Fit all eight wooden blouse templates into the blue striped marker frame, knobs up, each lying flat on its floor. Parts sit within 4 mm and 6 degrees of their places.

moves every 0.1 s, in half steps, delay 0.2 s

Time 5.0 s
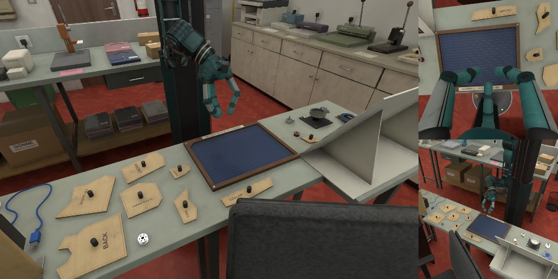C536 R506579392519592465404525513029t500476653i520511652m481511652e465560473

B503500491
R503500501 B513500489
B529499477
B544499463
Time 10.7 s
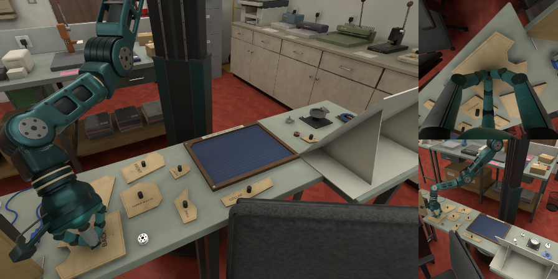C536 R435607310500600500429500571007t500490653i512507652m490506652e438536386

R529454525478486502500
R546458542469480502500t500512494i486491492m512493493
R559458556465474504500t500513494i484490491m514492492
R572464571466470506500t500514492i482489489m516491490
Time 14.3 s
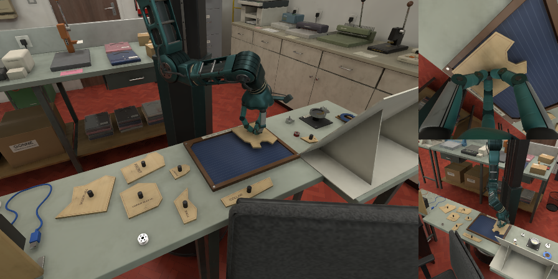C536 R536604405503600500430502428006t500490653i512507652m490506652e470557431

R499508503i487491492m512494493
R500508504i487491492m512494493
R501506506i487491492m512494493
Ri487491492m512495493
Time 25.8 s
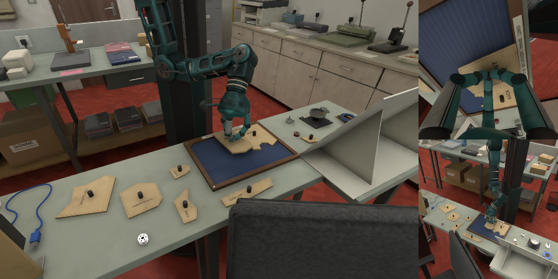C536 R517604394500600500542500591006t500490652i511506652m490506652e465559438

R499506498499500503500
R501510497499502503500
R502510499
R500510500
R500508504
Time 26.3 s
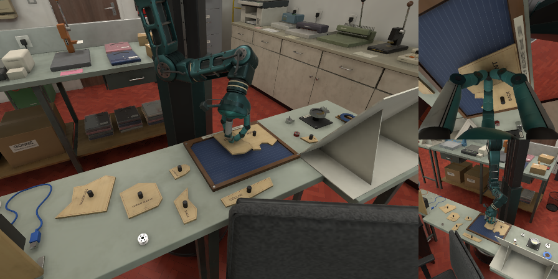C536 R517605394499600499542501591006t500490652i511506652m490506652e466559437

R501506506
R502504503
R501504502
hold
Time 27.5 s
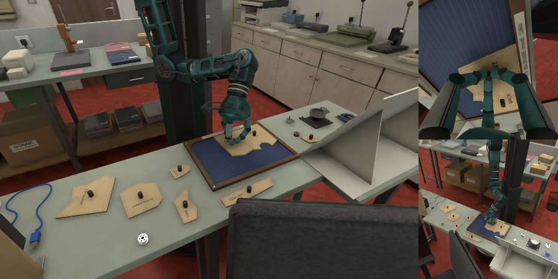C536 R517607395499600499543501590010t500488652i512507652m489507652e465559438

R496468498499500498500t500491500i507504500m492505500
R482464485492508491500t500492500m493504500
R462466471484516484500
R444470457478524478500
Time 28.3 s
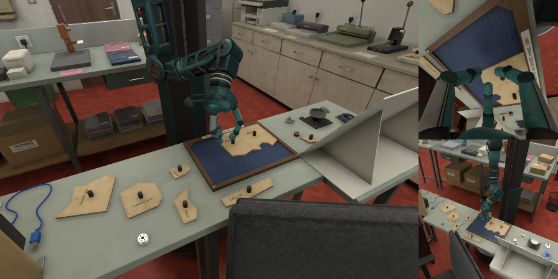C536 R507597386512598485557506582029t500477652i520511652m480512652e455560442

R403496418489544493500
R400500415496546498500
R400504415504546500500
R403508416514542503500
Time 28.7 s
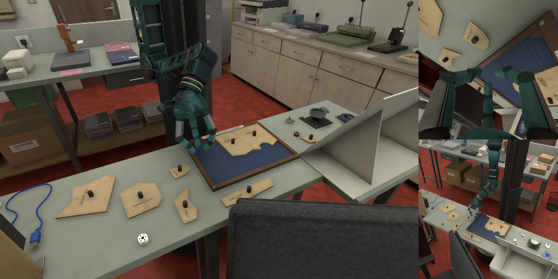C536 R484595367514594468582507557029t500477652i520511652m480512652e452560444

R408512420522538506500
R418514428529534506500
R426516435534528506500
R439518448535522505500
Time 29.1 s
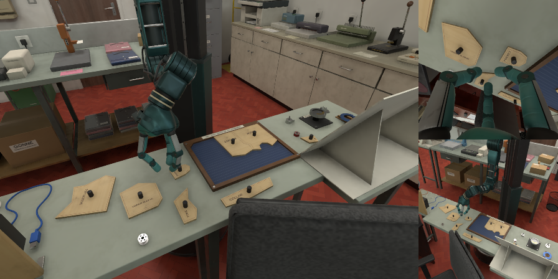C536 R467597352506596474594504535029t500477652i520511652m480512652e457559433

R452518463530516503500
R474518480517508501500
R491518493
R501512502
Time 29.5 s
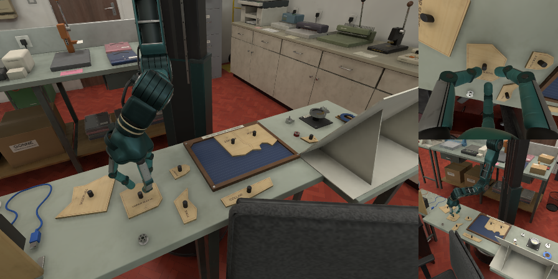C536 R452601341501600499598500518029t500477652i520511652m480512652e458553409

hold
hold
R499500498
hold
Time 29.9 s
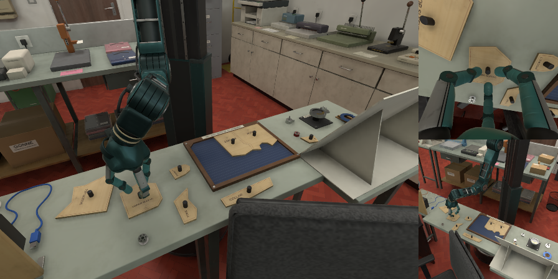C536 R452603341500600500598500518029t500477652i520511652m480512652e458553409

hold
R500508500t500504500i496498500m504498500
R500518500
R500524500t500504500i496498500
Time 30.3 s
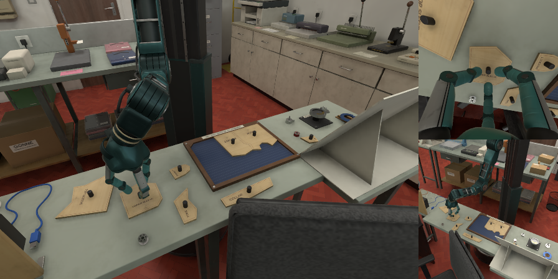C536 R452603341500600500598500518029t500477652i520511652m480512652e458553409

R500522500t500504500i496498500m504498500
R498516501t500504500i496498500m504498500
R500508500t500504500i496498500m504498500
Rt500504500i496498500m504498500
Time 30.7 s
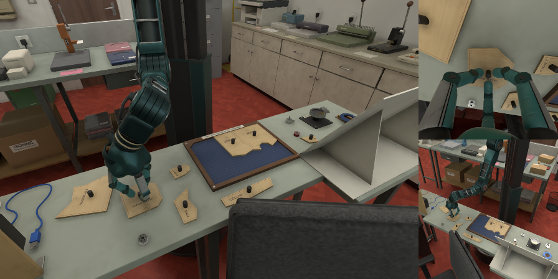C536 R452607341500600500598500518020t500482652i515509652m484509652e458553410

R500500500501500502500t500504500i496498500m504498500
Rt500504500i496497500m504498500
Rt500500499i499499500m501500500
R500500500t500505497i493496495m507496496
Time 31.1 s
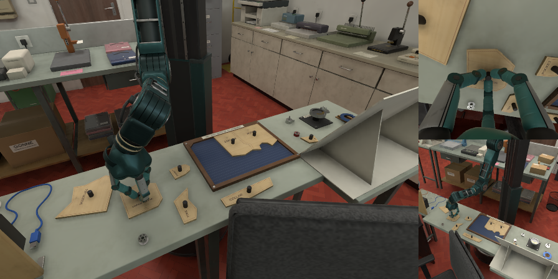C536 R452608341500600500598500518010t500487652i512507653m488507653e458553410

Rt500510495i486492491m513492492
R500498500t500514493i482490488m517490488
R500490500m517490489
R500482500
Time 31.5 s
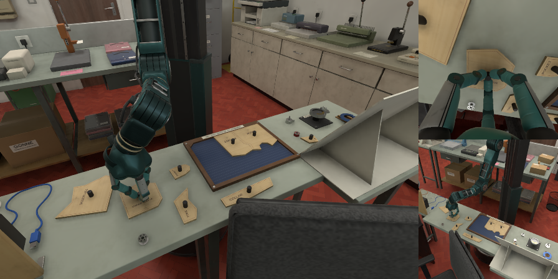C536 R452608341500600500598500518007t500488652i510506652m489506652e459553409

R500470500m516491490
R500460500497502499500
R499456498489514497500
R497458499479528496500
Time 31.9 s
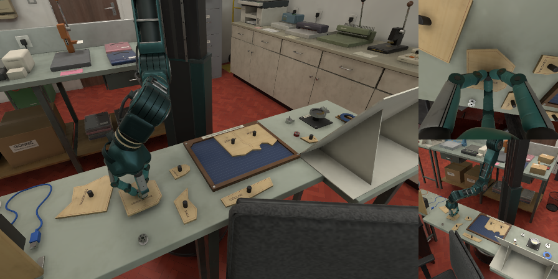C536 R452605341500600500598500518006t500489652i510506652m490506652e459553409

R496460498468542493500
R496466498463550489500
R496474498463556485500
R497482495464560479500
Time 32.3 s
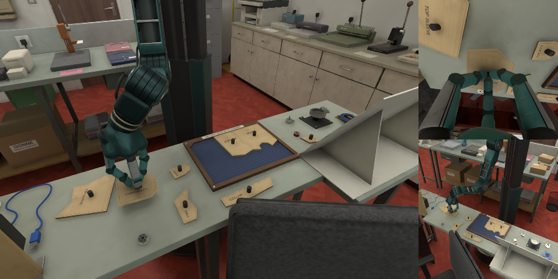C536 R451595340501598482600498495006t500489652i510506652m490506652e458554414

R497488495467560476500
R497492495470560469500
R500496496472558465500
R503500498472556461500
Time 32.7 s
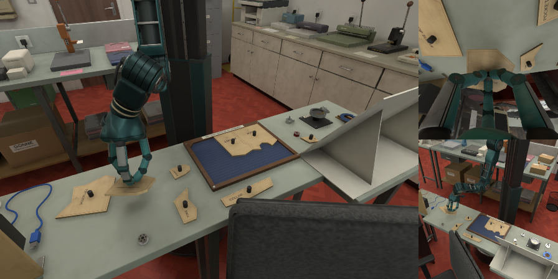C536 R451591339502591459590480461006t500489652i510506652m490506652e456556418

R510500501475556459500
R517500509480556454500
R524500516484556454500
R530502527490554452500
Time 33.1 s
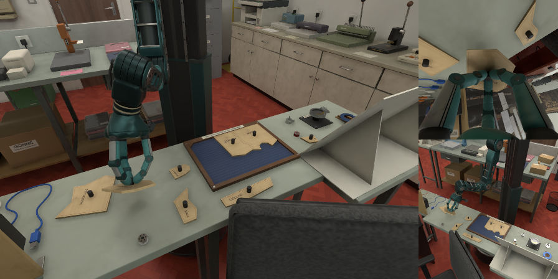C536 R452591338505579439553446435006t500489652i510506652m490506652e454558425

R538504536496554451500
R544508543504554449500
R550510552513554451500
R554508559518554452500
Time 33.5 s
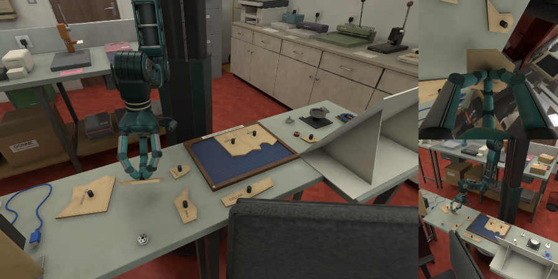C536 R458591343505573432509432427006t500489652i510506652m490506652e453559431

R557504564523554453500
R556498567529552455500
R557494568534550459500
R555494569539550463500
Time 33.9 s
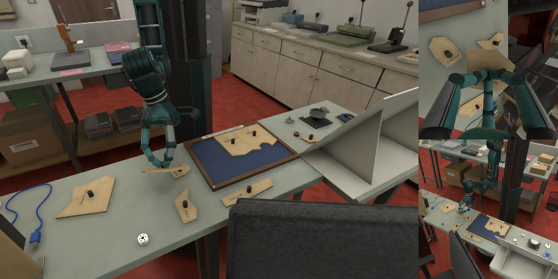C536 R471593357505580441452450428006t500489652i510506652m490506652e453560441

R554494568542550468500
R552498564540548474500
R550502561540548481500
R547508556539548488500
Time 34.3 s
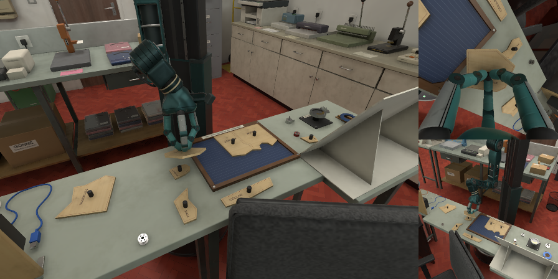C536 R481592370509591459422481440006t500489652i510506652m490506652e453560444

R542514552537544496500
R538520545534540503500
R530526535530534508500
R524530525525526506500
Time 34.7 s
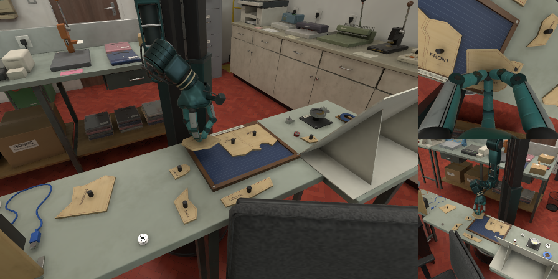C536 R492594384506599486404502471006t500489652i510506652m490506652e452560446

R513534513515514505500
R503534505
R500526500
R498516501499500498500
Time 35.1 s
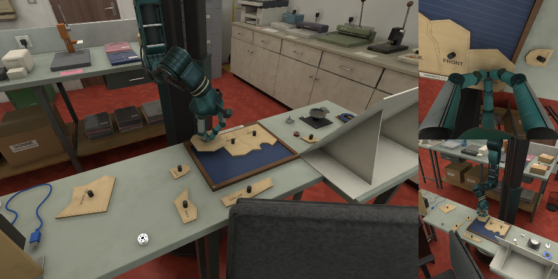C536 R496600389500600500401500486006t500489652i510506652m490506652e452560444

R500508500
hold
hold
hold
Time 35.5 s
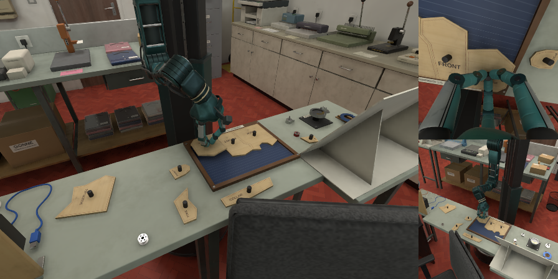C536 R496604389500600500401500487006t500489652i510506652m490506652e452560445

R500502500
R500506500499502498500
R500510500
R500510500
R498510501
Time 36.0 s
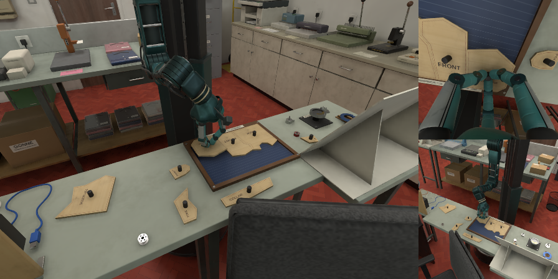C536 R496604389501600500401501487006t500489652i510506652m490506652e452560446

R498508501
R498506501
R498504501
hold
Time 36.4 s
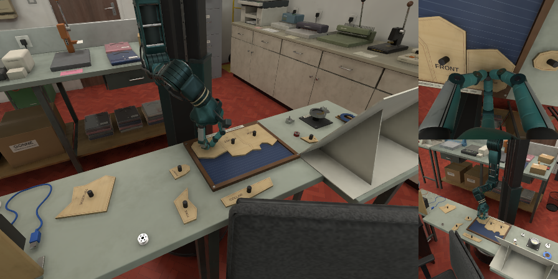C536 R496607389501600500401501488006t500489652i510506652m490506652e451560447

R499500503
hold
R500500500
hold
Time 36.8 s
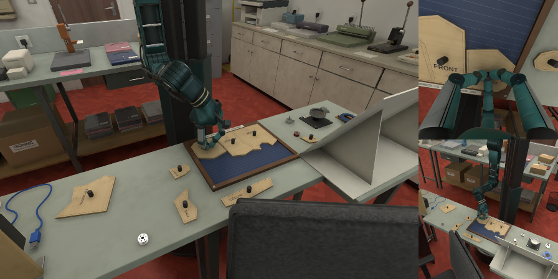C536 R496607389501600500401501488006t500489652i510506652m490506652e451560447

Rt500506497i492495495m508495495
R500502500t500499500i499500500m501500500
Ri501500500m499500500
Rt500499500i501501500m499501500
Rt500498500i502501500m498501500
R500498500t500497500i502501500m498501500
R500488500t500491500i508505500m493504500
R500474500m493504500
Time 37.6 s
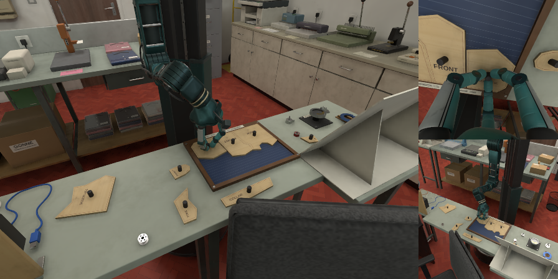C536 R496607389501600499401501488011t500486652i512507652m488507652e451560447

R489466493495506496500
R468464482486514492500
R444466468478522487500
R425470456474530488500
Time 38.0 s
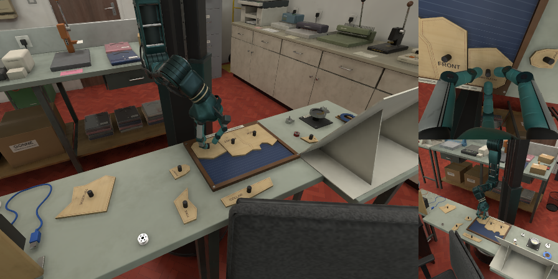C536 R495603389502600498401502489027t500478652i519511652m481511652e451560447

R410478447471536490500
R401484440473542493500
R391488434476546495500
R386492430483548499500
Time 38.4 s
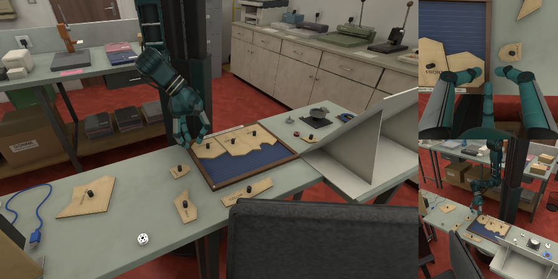C536 R481596380509597480401511508029t500477652i520512652m480511652e451559456

R383498428492550498500
R382502426499550498500
R381508429509548499500
R384510430519544496500
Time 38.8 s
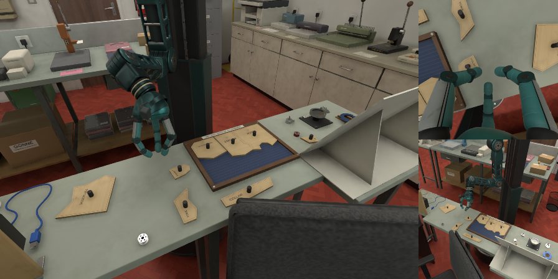C536 R458594365503594466410517539029t500477652i520512652m480511652e456559454

R390512433526540494500
R401516440531538493500
R416518450531532493500
R433518461531526493500
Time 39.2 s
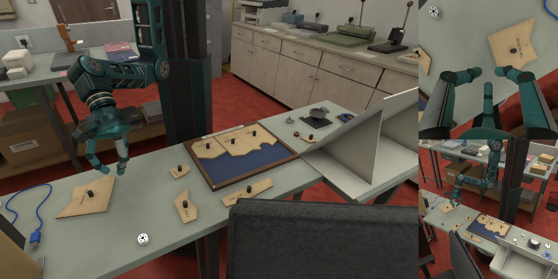C536 R431597350497598480430512570029t500477652i520512652m480511652e446558429

R455518475523518496500
R479520489511508498500
R497516499
R501508502
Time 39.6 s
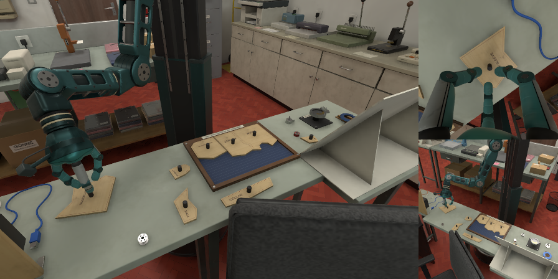C536 R419601343500600499442501582029t500477652i520512652m480511652e439554416

hold
hold
hold
R500508500t500504500i496498500m504498500
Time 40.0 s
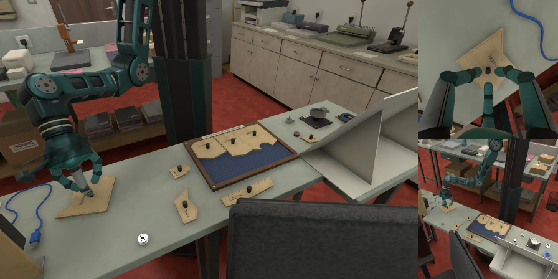C536 R418603344500600500443500582029t500477652i520512652m480511652e438554416

R502518499
R502524499t500504500i496498500m504498500
R500522500t500504500i496497500m504498500
R500514500t500504500i496498500m504498500
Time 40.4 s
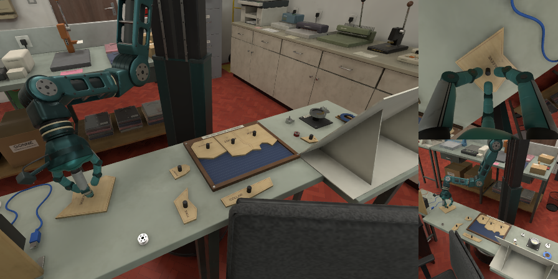C536 R418605343500600500443500582024t500480652i518510653m483510652e439554416

R500508500t500504500i496497500m504498500
Rt500504501i495497500m504498500
Rt500504501i495497500m504498500
Rt500504500i495497500m504497500
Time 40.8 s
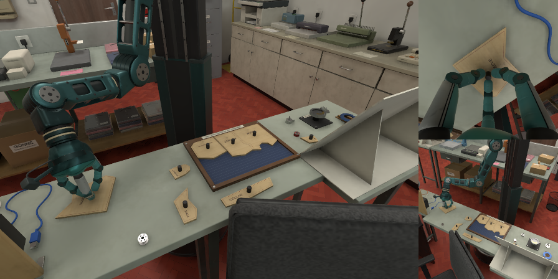C536 R418608343500600500443500582014t500485652i513508653m487508652e439554416

Rt500503498i496498498m504498498
Rt500508495i489494493m510494493
Rt500513493i483490488m516491489
R500498500t500514493i482490488m517490489
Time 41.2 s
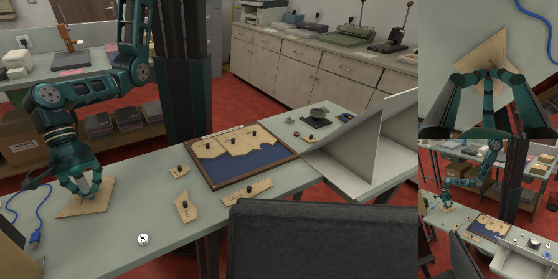C536 R418608343500600500443500582008t500488653i511506653m489506653e439554416

R500490500
R500482500t500513493
R500468500
R500458500498496501500
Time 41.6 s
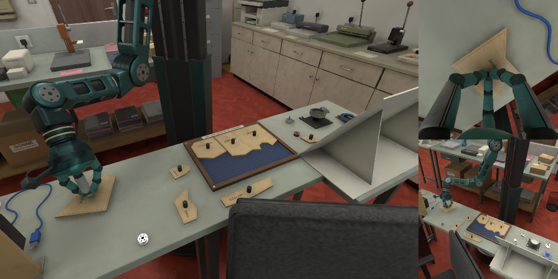C536 R418607343500600500443500582006t500489652i510506652m490506652e439554416

R500454500490482506500
R500454500482466513500
R501458502476450519500
R501462502474440523500
